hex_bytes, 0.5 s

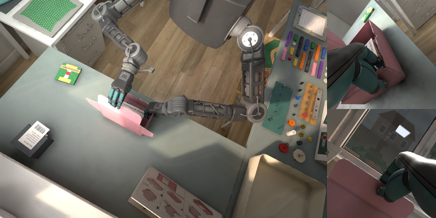R -86 758 289, -25 72 -65, -26 -69 -67, 0, tips 16 41 122, 19 53 125, 3 52 125, -14 52 123. L 70 987 328, -9 98 -20, 91 0 -41, 4, tips 16 -36 124, 27 -54 125, 4 -55 125, -12 -57 121. Base. Camera 1814, 12 93 34, 99 -13 0

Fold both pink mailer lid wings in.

7F96FE91D38D7F9819FFF8008008008008008008008008007FA81C803800800800800800800FFF8008008007F88167EE800800800800800800800800800
